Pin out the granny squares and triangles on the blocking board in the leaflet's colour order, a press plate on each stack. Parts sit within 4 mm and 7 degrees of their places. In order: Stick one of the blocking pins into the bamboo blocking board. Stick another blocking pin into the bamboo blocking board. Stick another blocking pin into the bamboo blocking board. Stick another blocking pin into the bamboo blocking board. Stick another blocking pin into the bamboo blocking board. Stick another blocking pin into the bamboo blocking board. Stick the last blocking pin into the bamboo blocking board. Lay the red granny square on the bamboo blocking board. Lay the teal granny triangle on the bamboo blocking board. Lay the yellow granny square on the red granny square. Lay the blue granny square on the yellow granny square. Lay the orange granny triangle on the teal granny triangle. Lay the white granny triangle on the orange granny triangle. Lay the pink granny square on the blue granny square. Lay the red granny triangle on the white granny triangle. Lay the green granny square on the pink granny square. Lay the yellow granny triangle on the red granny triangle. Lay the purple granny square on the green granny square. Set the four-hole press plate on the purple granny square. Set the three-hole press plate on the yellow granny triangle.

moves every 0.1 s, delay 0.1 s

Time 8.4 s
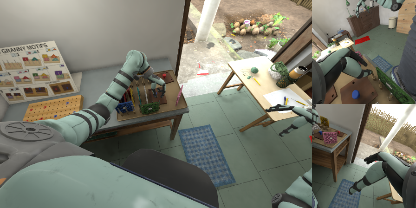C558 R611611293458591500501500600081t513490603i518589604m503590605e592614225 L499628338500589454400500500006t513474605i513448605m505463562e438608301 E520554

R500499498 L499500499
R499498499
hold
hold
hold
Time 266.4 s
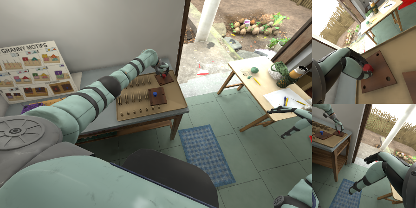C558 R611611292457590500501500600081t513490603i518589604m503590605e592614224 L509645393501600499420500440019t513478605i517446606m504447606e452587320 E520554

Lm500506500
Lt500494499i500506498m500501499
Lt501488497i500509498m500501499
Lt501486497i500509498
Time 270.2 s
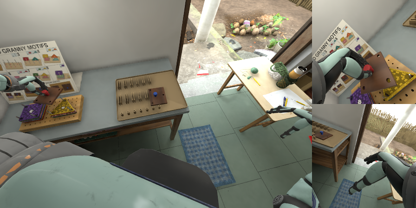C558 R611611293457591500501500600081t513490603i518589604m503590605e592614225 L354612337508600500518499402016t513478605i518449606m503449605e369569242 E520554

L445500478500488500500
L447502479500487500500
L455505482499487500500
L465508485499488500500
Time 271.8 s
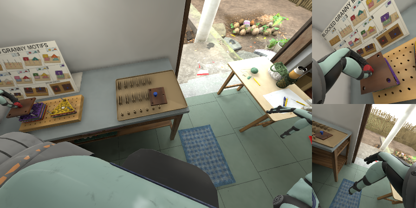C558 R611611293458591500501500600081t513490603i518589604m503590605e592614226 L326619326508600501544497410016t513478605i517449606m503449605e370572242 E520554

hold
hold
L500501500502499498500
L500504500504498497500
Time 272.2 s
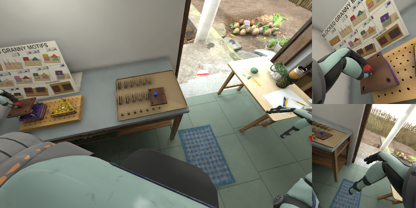C558 R611611293458591500501500600081t513490603i518589604m503590605e592614226 L326619326509600502544498410016t513478605i517449606m503449605e370572242 E520554

L500505500503498498500
L500505500
L500504499
L499503498
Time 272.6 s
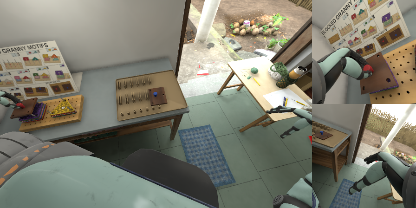C558 R611611293458591500501500600081t513490603i518589604m503590605e593614226 L326622327512599505546499411016t513478605i517449606m503449605e371575243 E520554

L499503499500500501500
L500503499500500502500
L501502499
hold
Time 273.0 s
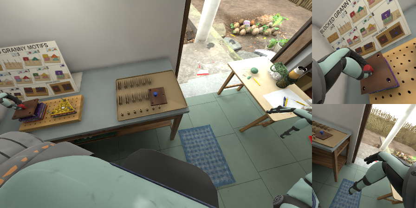C558 R611611293458591500501500600081t513490603i518589604m503590605e592614225 L325624327510599505546500411016t513478605i517449606m503449605e371576243 E520554

hold
hold
hold
L503502499499500504500e502504497
L505506499498500508500e503507495
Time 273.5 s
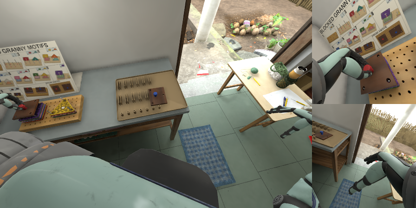C558 R611611293458591500501500600081t513490603i518589604m503590605e593614226 L326625327509599505546500411016t513478605i517449606m503449605e372577243 E520554

L504506500
L502506499
L501504499
L500502499t501485496m501501500
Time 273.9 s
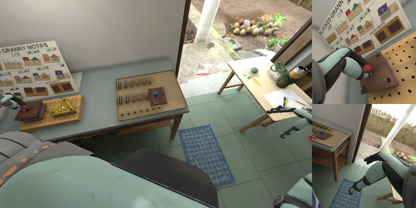C558 R611611292458591500501500600081t513490603i518589604m503590605e593614225 L326628327503600503546502411016t513478605i517449606m503449605e372578242 E520554

hold
L501499499
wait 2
Lt501489497i500510496
Lt500496499i500503499m500501500
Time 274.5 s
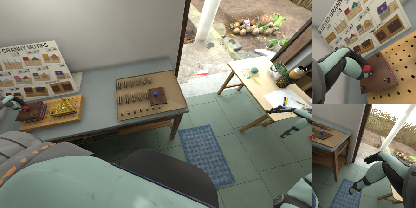C558 R611611293458591500501500600081t513490603i518589604m503590605e592614226 L326629327503600503546502411016t512478605i517449606m504449606e373579242 E520554

Lt500501500i500499500m500499500
Lt500501500i500499500m500498500
Lt500502500i500498500m500498500
Lt500502500i500498500m500497500
Lt500505500i499493500m500493500
Lt501507500i500490500m500491500
Lt501504500
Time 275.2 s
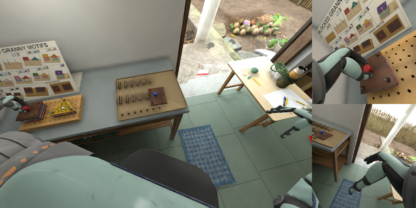C558 R611611292458591500501500600081t513490603i518589604m503590605e593614225 L326629327503600503546502411027t512482605i517443606m504443606e373579242 E520554

Lt501501500
Lt500499500i501499500
Li501500499m500499499
Lt500499500
L500496499
L500494499
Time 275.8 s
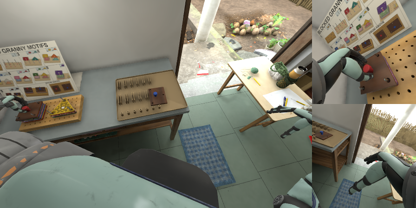C558 R611611292458591500501500600081t513490603i518589604m503590605e593614225 L326629327503600503546502411035t513484605i518437605m504437605e373579242 E520554

L501490499
L501486499
L500483499
L501480500500501500500
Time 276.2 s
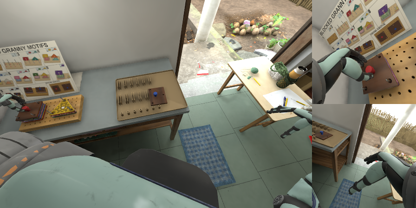C558 R611611292458591500501500600081t513490603i518589604m503590605e593614225 L326625327503600503546502411035t513484605i518437605m504437605e372576241 E520554

L503477500499502500500
L507478500498504500500
L522481503498509500500
L537485506497513500500
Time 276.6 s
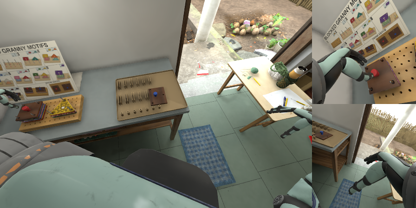C558 R611611292458591500501500600081t513490603i518589604m503590605e593614225 L329616327503600501541500409035t513484605i518437605m504437605e370571240 E520554

L550489509496514500500
L558492511496514500500
L561496510496514500500
L562498510497514499500
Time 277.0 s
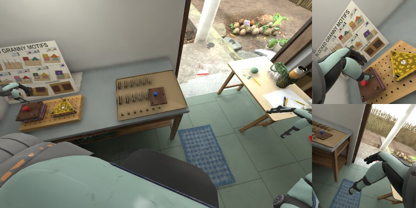C558 R611611293458591500501500600081t513490603i518589604m503590605e593614225 L351612331501600495522495402035t513484605i518437605m504437605e369567239 E520554

L562500511498514499500
L562501511498513499500
L562502511498513499500
L562502511499513499500e499501523
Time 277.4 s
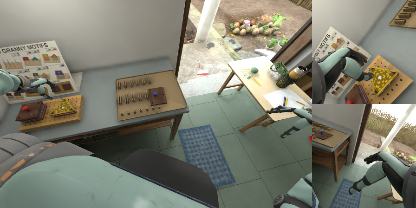C558 R611611293458591500501500600081t513490603i518589604m503590605e592614225 L379613336499600491501491400035t513484605i518437605m504437605e368564245 E520554

L562503510499513498500e500501527
L562504510499512498500e501500532
L562504511500512499500
L562504510500513499500
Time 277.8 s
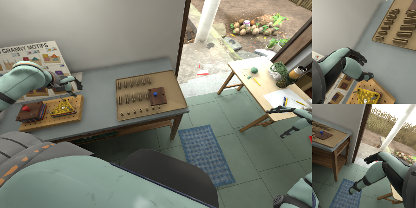C558 R611611293458591500501500600081t513490603i518589604m503590605e592614225 L406616341498599490483489402035t513484605i518437605m504437605e368564260 E520554

L562505510500513498500e509505542
L561505510500512498500e514513543
L561506510501512498500e519521542
L561507511502513498500e524529540
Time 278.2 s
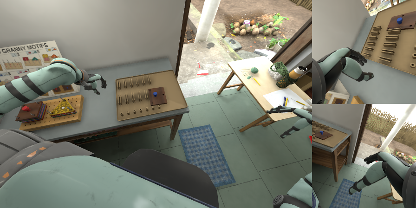C558 R611611292458591500501500600081t513490603i518589604m503590605e592614225 L429618345497599489467489406035t513484605i518437605m504437605e372566274 E520554

L561507511502513498500e530534538
L562508510502513498500e535535536
L562510510502513498500e540533533
L561511510502514498500e542531529
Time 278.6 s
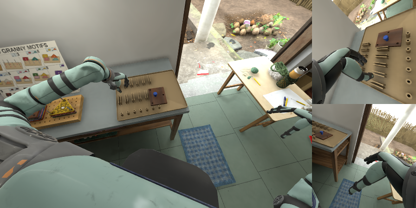C558 R611611292458591500501500600081t513490603i518589604m503590605e592614225 L460623350497600492447491416035t513484605i518437605m504437605e389583294 E520554

L559512509503514498500
L557514509504514498500
L548516507504514497500
L538517505504513497500
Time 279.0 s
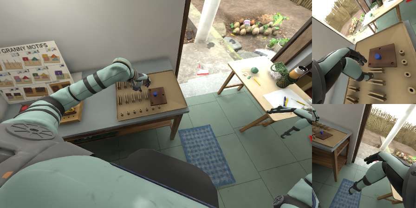C558 R611611292458591500501500600081t513490603i518589604m503590605e592614225 L484630354497600496430495429035t513484605i518437605m504437605e407593303 E520554

L523516503503509498500
L510514501502505499500
L503509499501503499500
L500502499
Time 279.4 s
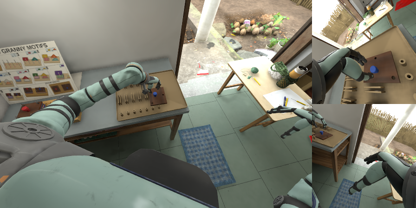C558 R611611292457591500501500600081t513490603i518589604m503590605e592614225 L493637356499600499422499437035t513484605i518437605m504437605e412596304 E520554

hold
hold
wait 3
L499499500
hold
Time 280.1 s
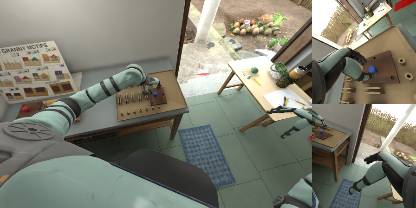C558 R611611292457590500501500600081t513490603i518589604m503590605e592614225 L493638356500600500422499438035t513484605i518437605m504437605e412597304 E520554

L499499499
hold
hold
L500505500
L501511501
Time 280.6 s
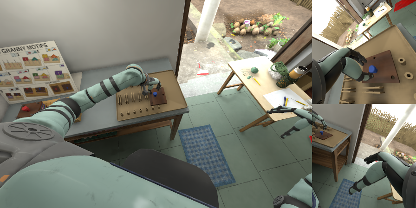C558 R611611292457591500501500600081t513490603i518589604m503590605e592614225 L493638356500600500422500438035t513484605i518437605m504437605e412597303 E520554

L501513500500500499500
L500512499
L500509499
L500506499
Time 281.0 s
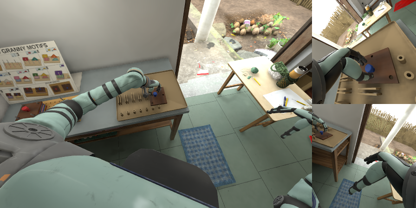C558 R611611292457591500501500600081t513490603i518589604m503590605e592614225 L493644356500600499422500438035t513484605i518437605m504437605e413599302 E520554

hold
hold
hold
Lt500495500i500504500m500504500
hold
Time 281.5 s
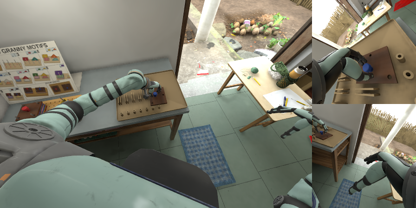C558 R611611292457591500501500600081t513490603i518589604m503590605e592614225 L493646356500600499422500438033t513483605i518438605m504438605e413600302 E520554

Lt500495500i500504500m500504500
Lt500495500i500504500m500504500
Lt500495500i500504500m500504500
Lt500495500i500504500m500504500
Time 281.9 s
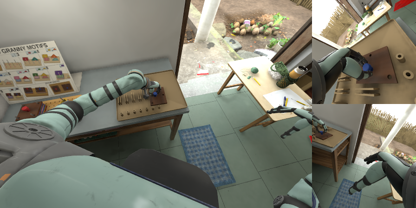C558 R611611292457591500501500600081t513490603i518589604m503590605e592614225 L493646356500600499422500438022t513477605i518443605m504443605e413600302 E520554

Lt500496500i500504500m500504500
Lt500501499i500499500m500504500
Lm500504500
Lt500495499i499503500m499500500
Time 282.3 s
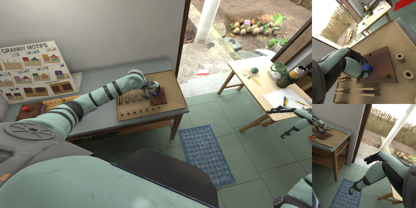C558 R611611292457591500501500600081t513490603i518589604m503590605e592614225 L493646356500600499422500438020t513477604i518443605m504447605e413600302 E520554

Lt501488498i499506499m500500499
hold
Li500506498m500502499
Li500507498m500503499
Li500508498
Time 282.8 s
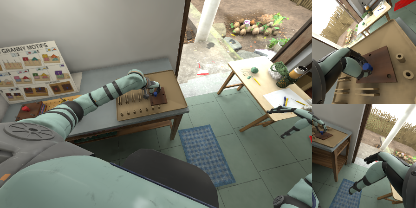C558 R611611292457591500501500600081t513490603i518589604m503590605e592614225 L493646356500600499422500438017t513474605i518444605m503446605e413600302 E520554

Lt500490497
L499494500
L499487499
L495479498500496500500m500503499
L486473497500490499500t501489497i499508498
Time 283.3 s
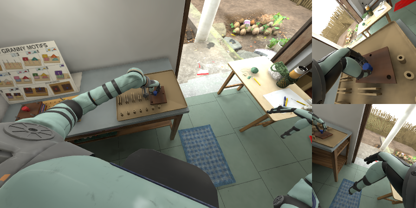C558 R611611292457590500501500600081t513490603i518589604m503590605e592614225 L492641356500600500423500436017t512474604i518444606m503446605e412598302 E520554

L474472494500485499500t502488496i499509497
L460474490499481499500t502487496i499510497m500504499
L450476489499480499500e464489477
L445478488500480499500e462486473
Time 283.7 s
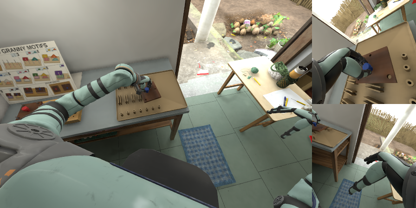C558 R611611292457590500501500600081t513490603i518589604m503590605e592614225 L476630353503600499443501418016t513474604i518444605m503446605e399594296 E520554

L443481487500481500500e461481471
L442483487500481500500
L442483488500481499500
L442485487500482499500
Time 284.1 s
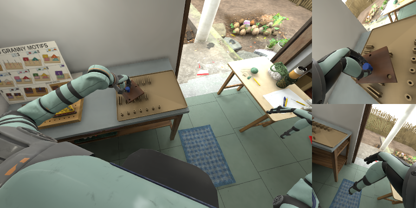C558 R611611292457590500501500600081t513490603i518589604m503590605e592614225 L451622348504600501469502405016t513474604i518444605m503446605e382584281 E520554

L441486487499482500500e473474463
L441487487499482500500e478478460
L441488487500482500500e483482458
L440488486500481500500e488486457
